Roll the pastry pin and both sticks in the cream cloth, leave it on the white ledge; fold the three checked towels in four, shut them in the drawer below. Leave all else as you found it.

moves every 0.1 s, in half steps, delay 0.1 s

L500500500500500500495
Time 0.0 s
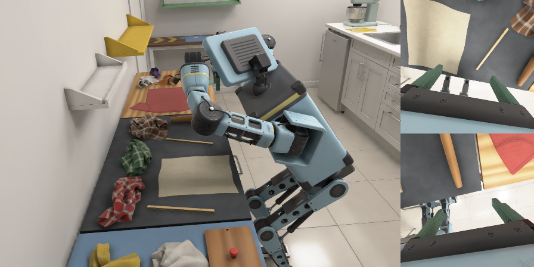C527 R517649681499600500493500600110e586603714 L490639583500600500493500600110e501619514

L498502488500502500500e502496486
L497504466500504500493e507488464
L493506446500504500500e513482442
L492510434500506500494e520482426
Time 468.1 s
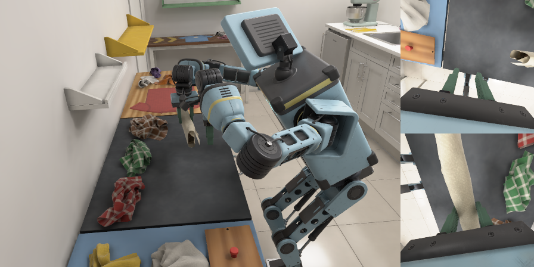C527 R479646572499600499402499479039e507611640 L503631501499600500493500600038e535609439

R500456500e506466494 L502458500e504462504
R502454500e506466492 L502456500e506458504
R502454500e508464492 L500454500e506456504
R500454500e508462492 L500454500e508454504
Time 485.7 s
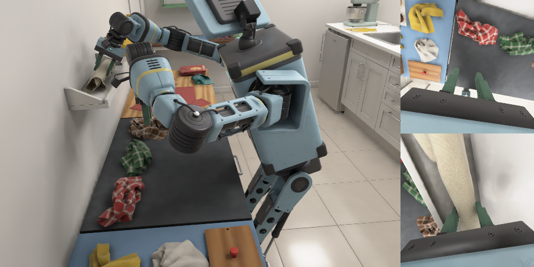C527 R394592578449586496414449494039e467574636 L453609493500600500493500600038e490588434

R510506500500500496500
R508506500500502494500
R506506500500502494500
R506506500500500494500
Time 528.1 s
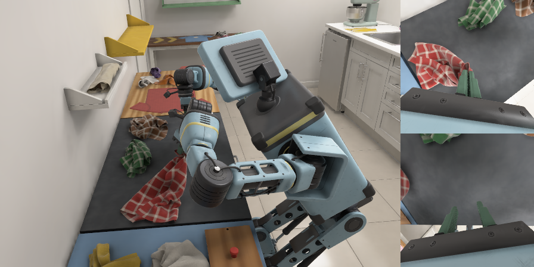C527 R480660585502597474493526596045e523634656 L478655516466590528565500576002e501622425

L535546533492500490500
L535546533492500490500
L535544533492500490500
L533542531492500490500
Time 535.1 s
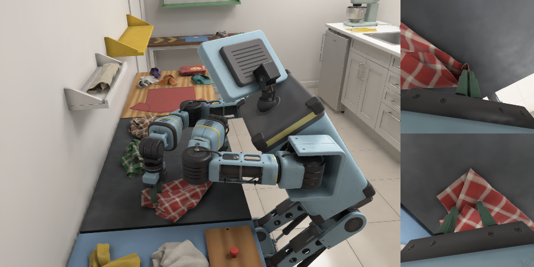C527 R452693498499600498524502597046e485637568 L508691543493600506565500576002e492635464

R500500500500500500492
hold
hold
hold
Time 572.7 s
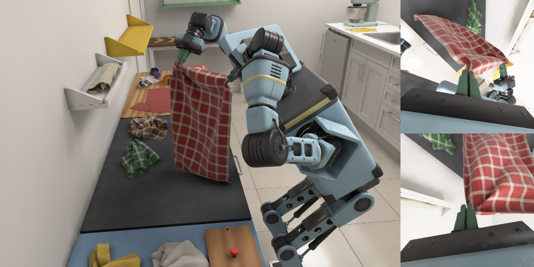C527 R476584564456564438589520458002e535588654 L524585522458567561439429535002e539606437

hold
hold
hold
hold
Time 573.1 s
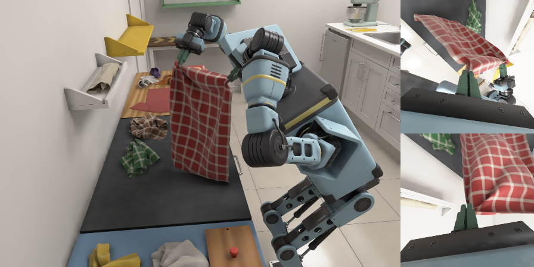C527 R476584564456564438589520458002e535588654 L524585522458567561439429535002e539606437

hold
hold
R494514494500500496500 L496508494496500498500
R488532486500500494500e492502494 L490518486494502496500
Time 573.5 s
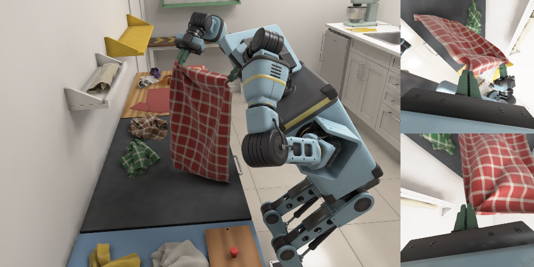C527 R475585564456565438589520458002e534588653 L524585522458567561439430536002e539606437

R483544480500500492500e492502492 L483526480494502496500
R483548476502500494500e488504488 L479532475494500496500
R481548474502498494500e482508484 L479532473492500496500
R481544474500498494500e480508482 L481530474492500496500
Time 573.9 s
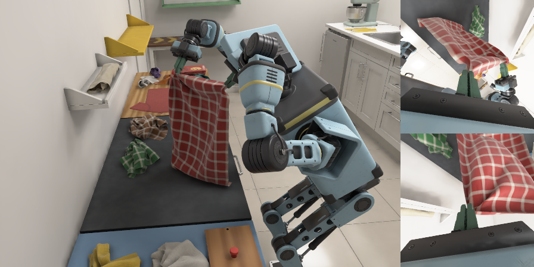C527 R472595559460568438590516459002e532589651 L520591517461572558436434539002e539611434

R479542473502500494500 L479532473494500496500
R479540473502500494500 L477532471494500496500
R477538473502498494500 L477532471492500496500
R475536473502498494500 L477532471492500494500
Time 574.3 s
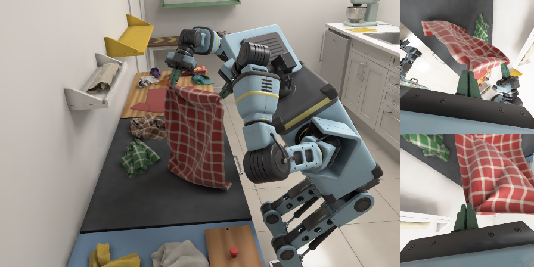C527 R467604553464570438591512460002e527592645 L515598511463576554434438542002e540617431

R475536471502500494500 L477534471492500496500
R477534471502500496500 L477534471492500496500
R475534471502498496500 L475534469494500496500
R475534471502498494500 L475534469494500496500
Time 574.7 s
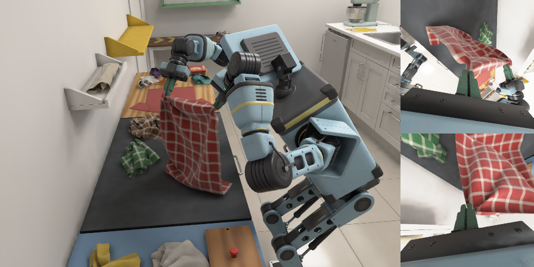C527 R461611547468573439592509461002e521595638 L509606505466580550432443546002e541622428

R475534469502500494500 L475536471492500496500
R475534471502500494500 L475534471492500496500
R475536471502498494500 L475534469492500494500
R475538469502498494500e483512456 L475536469492500494500e516508484
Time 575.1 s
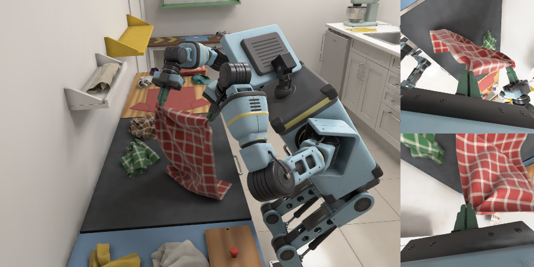C527 R455619540472575440593505463002e516599629 L503613499469583546430447549002e542626426

R473540467504500496500 L473540467492500496500e527500479
R471540465504500496500 L473540465492500496500
R469542463504498494500 L471540463492500494500
R469542463504498494500 L469542463492500494500
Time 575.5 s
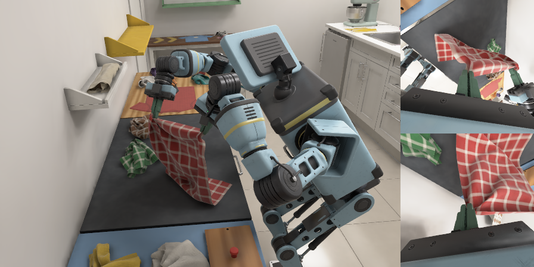C527 R449628533476578442593502464002e512603617 L497622491472587541428453552002e546628422

R471542465504500494500 L471542465492500496500
R473538467504500494500 L473540467492500496500
R477534471504500494500 L475534471492500494500
R479530475504500494500 L479530473490498494500
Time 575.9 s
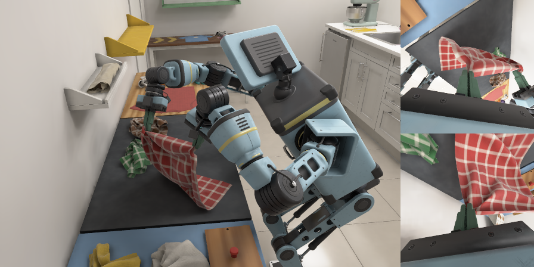C527 R442637525481581445594498465002e510610602 L491631484476590536427459554002e546632422

R483524480504498494500 L485524480490500496500
R490516486e509516454 L490518486492500496500e502494500
R496508494502500498500e507506468 L494510492e504490498
R498502500
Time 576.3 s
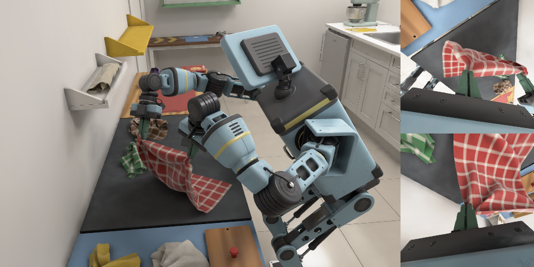C527 R439642521484583446594496466002e512614590 L487636480479593531425465556002e546631422

hold
hold
hold
hold
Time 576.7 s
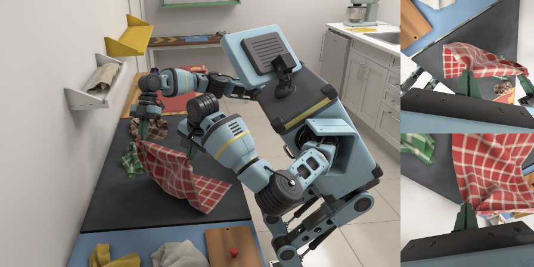C527 R439642521484583447594496466002e512614589 L487636480479593531425465556002e546631422

hold
hold
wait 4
R500498500 L500498500
R500488500e504492496 L500490500e498492500
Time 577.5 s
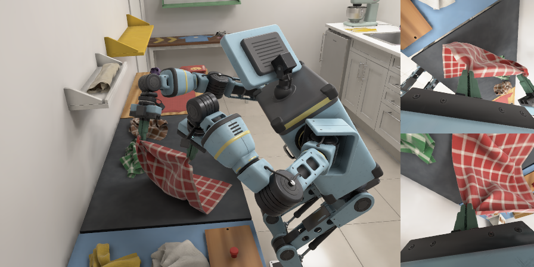C527 R439642521484583447594496466002e512614589 L487636480479593531425465556002e546631422

R502482500e504486494 L502482500e500482502
R502486500e504488492 L502486500e502484500
R500498500
L498500500
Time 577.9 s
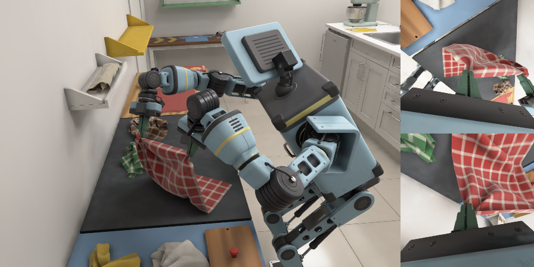C527 R439639521484583447594496465002e513612588 L487633480479593531425465556002e547628422

hold
L500500500
hold
hold
hold
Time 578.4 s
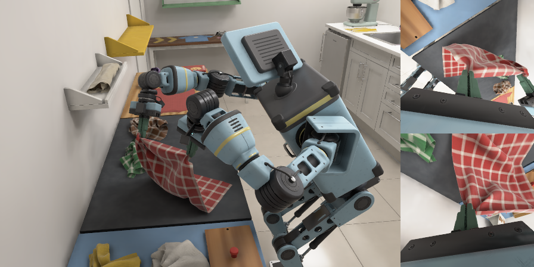C527 R439639521484583447594496466002e513612588 L487633480479593531425465556002e546628422

R506486506 L502486502498504502500
R512472512500498502500 L506472504498508506500
R516460518500496502500 L510462508498510508500
R521456521500496500500 L510456510498510508500e506464502
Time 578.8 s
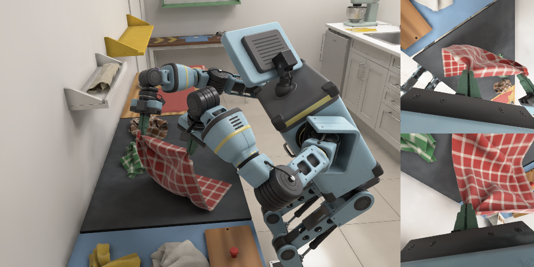C527 R441634524484583447594497467002e512608593 L488628481477592531429463560002e546626423

R525450525500496500500 L510450510498510506500e506456504
R529444529500496502500 L514446512500510506500e504462506
R531442531500496502500 L514444516500510508500e504460508
R533440531 L514442516498508508500e500462512
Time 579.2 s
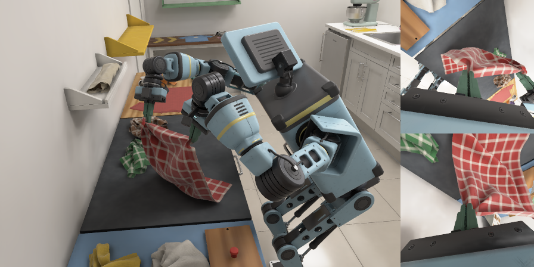C527 R447624529484583447595498469002e513601604 L491618483475592532435460565002e547617424

R537438533500496500500 L516440516498508508500e494468516
R539440535500496502500 L518440516498510508500e496466516
R539442535500496502500 L518442518498510508500e496470516
R539442535 L517444520498510508500e494468520
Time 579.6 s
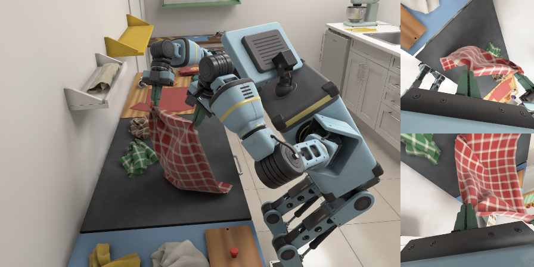C527 R455610536484583446596500472002e517593615 L494605486471590532442457569002e546609428

R539448535500496500500 L516450518498510508500
R541454535500496502500 L516454518500510508500
R541460533502496502500 L516460518498510508500
R541466533 L518466518496510508500
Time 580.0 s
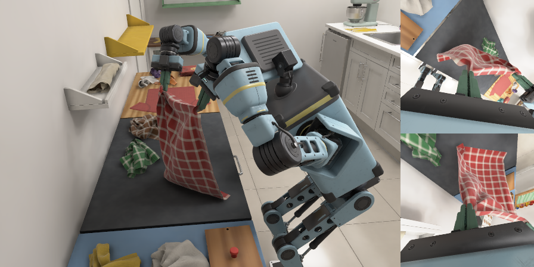C527 R464599544484583446597502474002e521588623 L498594491468589533450455574002e545604431

R545470535502496500500 L517470522494512508500
R551470539502494500500e515494544 L519470524492512508500
R557470541504496500500e513502546 L521470527492512508500
R561472544504496502500e513502546 L521470529492512508500
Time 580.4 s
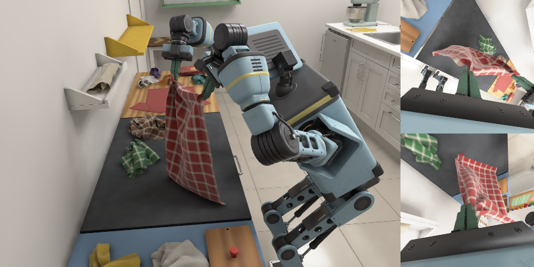C527 R477591553485584447597503478002e525586633 L503586496466589531461456581002e544598436

R563472544504496502500 L521472531492512508500
R563472546504496500500 L521474531492512508500
R565474544502494500500e517500540 L521474531492512510500
R563476542502494500500e513506538 L521476531492512510500
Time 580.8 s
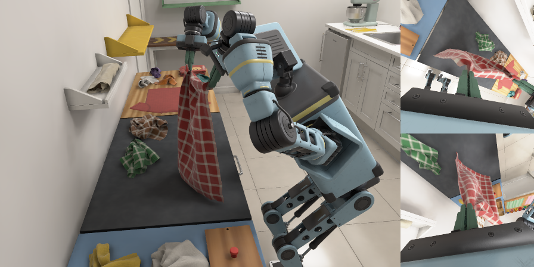C527 R489586562485585449598506480002e529586644 L507581502463588529470459586002e544593441

R559480541504496500500 L519480530492514508500
R555482537504496500500 L517482526492514508500
R549482531502494500500 L515484522492512508500
R543486529504494500500 L515486520492512508500
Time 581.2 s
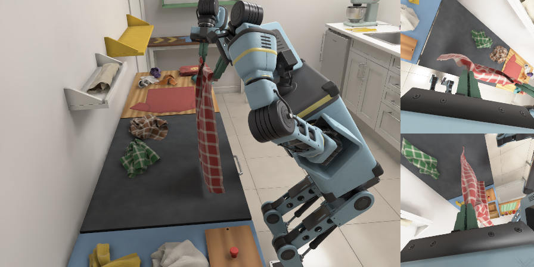C527 R502582571486585450598507484002e534585651 L512577509460588527481463591002e544588445

R535490523504496502500 L512490516490512508500
R524494517502496502500 L508494510492512508500
R512498508 L504496506
R504500502 L500498502498502502500
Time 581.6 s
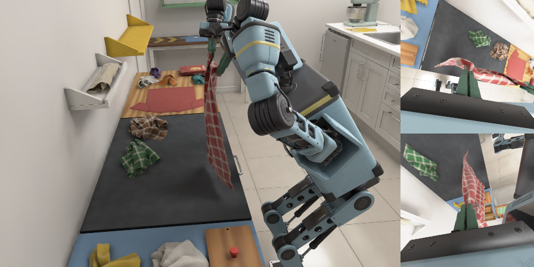C527 R509580575486586451599509487002e536585654 L514575512457587526491468594002e544587447

L498500500e506496498
hold
hold
hold
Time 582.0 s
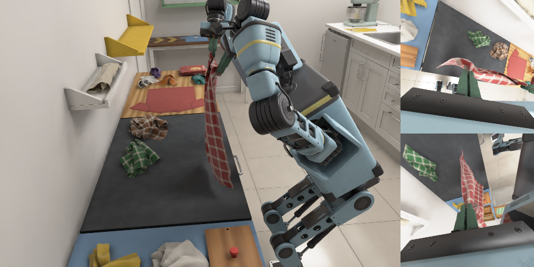C527 R509580575486586451599508487002e536585654 L514575512457587525492468595002e544586447

hold
hold
B499501500
B494505500
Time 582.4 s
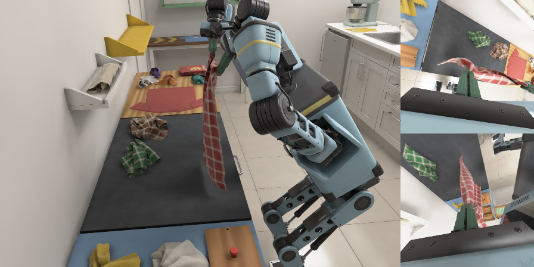C527 R509580575486586451599508487002e536585654 L514575512457587525492468595002e544586447

B487512500
B479520500
B472526500
B468530500
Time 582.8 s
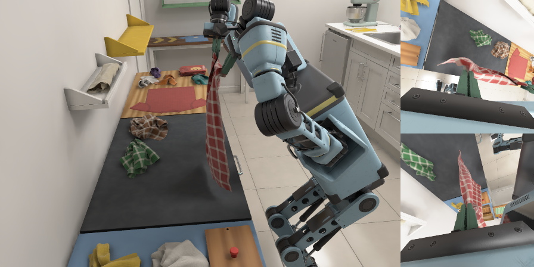C527 R516580570487586451599508487002e545585646 L521575506457587525491469595002e553586440

B466532500
B466531500
B469528500
B474524500
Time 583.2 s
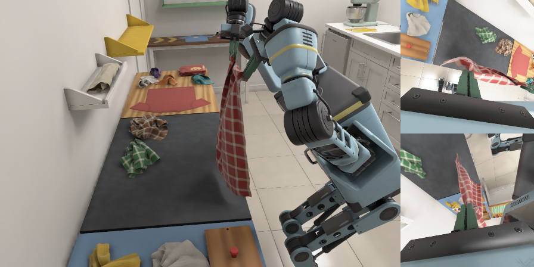C527 R533580556486586451599509487002e561585634 L537575493457587525492468594002e569586427

B480519500
B488512500
hold
hold
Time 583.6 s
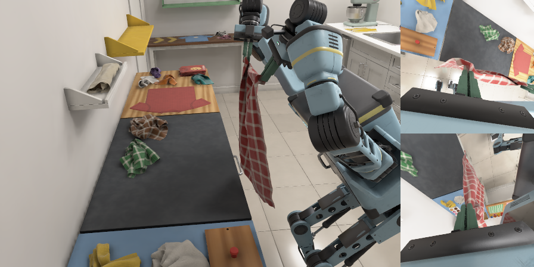C527 R541580549486586452599509487002e567585628 L546575486457587525492468594002e576586422

hold
hold
hold
hold
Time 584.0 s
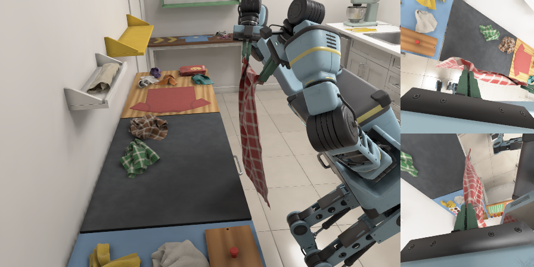C527 R540580550486586451599508487002e567585629 L545575487457587525491468595002e575586422

hold
hold
hold
hold
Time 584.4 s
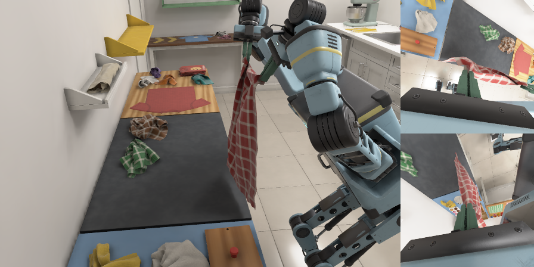C527 R540580550486586451599508487002e567585629 L545575487457587525492468595002e575586422

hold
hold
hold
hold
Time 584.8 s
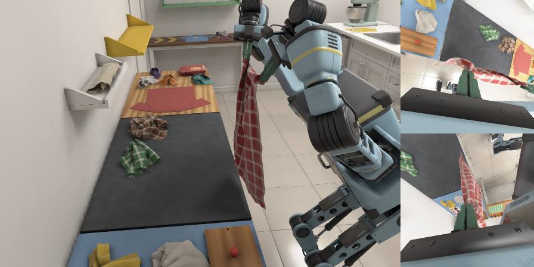C527 R540580550486586451599508487002e567585629 L545575487457587525492468595002e575586422

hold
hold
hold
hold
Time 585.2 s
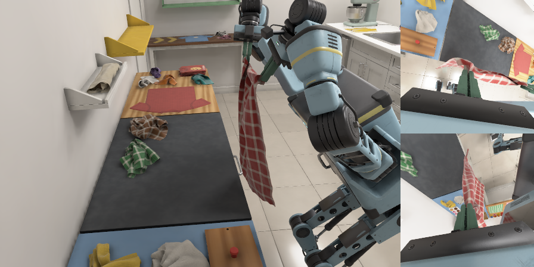C527 R540580550486586451599508487002e567585629 L545575487457587525492468595002e575586422

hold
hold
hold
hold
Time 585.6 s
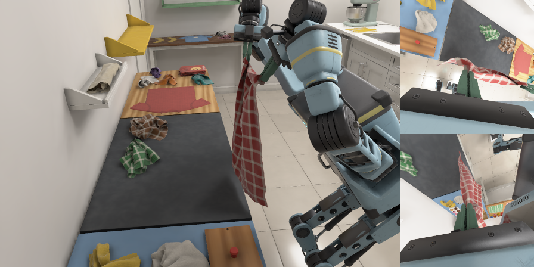C527 R540580550486586451599508487002e567585629 L545575487457587525492468595002e575586422

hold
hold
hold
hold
